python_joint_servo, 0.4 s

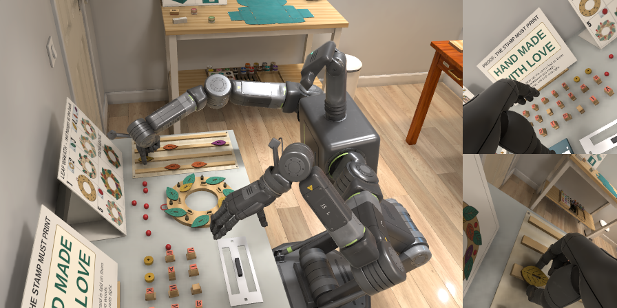R joints 108 10 -119 44 86 -102 129, 648 -236 840, 0 -2 -100, -15 -99 2, 15, tips 15 25 124, 15 67 126, 7 43 74, -10 40 66, -22 39 59. L joints 119 76 -61 109 89 -101 32, 425 384 1109, 2 0 -100, -100 0 -2, 96, tips 15 12 123, 21 -106 124, 4 -106 125, -13 -107 122, -28 -104 102. Torso joints 183. Base. Camera 597 1098 1898, -16 -77 -62, -98 17 3
right.servo_j([1.880, 0.167, -2.076, 0.773, 1.509, -1.776, 2.248])
right.gripper.move(0.015)
right.move_thumb(0.015, 0.025, 0.124)
right.move_index(0.015, 0.067, 0.126)
right.move_middle(0.007, 0.043, 0.074)
right.move_ring(-0.010, 0.040, 0.066)
right.move_little(-0.022, 0.039, 0.059)
left.servo_j([2.074, 1.332, -1.072, 1.907, 1.556, -1.760, 0.555])
left.gripper.move(0.096)
left.move_thumb(0.015, 0.012, 0.123)
left.move_index(0.021, -0.106, 0.124)
left.move_middle(0.004, -0.106, 0.125)
left.move_ring(-0.013, -0.107, 0.122)
left.move_little(-0.028, -0.104, 0.102)
torso.move(0.183)
base.move(0.000, 0.000, 0.000)

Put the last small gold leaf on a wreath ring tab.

right.servo_j([1.923, 0.170, -2.064, 0.801, 1.502, -1.811, 2.234])
right.gripper.move(0.000)
right.move_thumb(0.015, 0.029, 0.123)
right.move_index(0.015, 0.063, 0.125)
right.move_middle(0.007, 0.043, 0.069)
right.move_ring(-0.010, 0.041, 0.062)
right.move_little(-0.021, 0.039, 0.056)
